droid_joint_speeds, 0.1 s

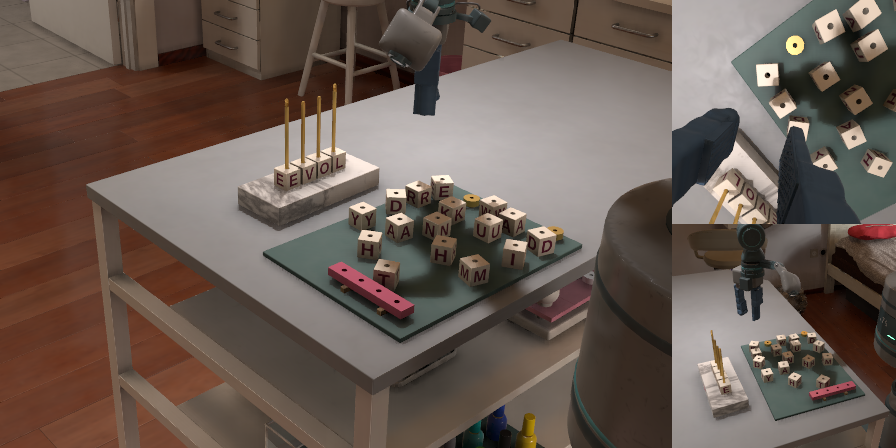R joints 7 43 97 -1 40 -50, 598 -78 173, 1 0 -100, -70 72 0, 36. Torso joints 220. Base. Camera -387 827 679, 70 -53 -47, -59 -81 2

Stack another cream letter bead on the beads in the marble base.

[0.16, -0.05, 0.50, 0.01, -0.44, 1.03, 0.60, 0.000, 0.000, 0.000, 0.00]
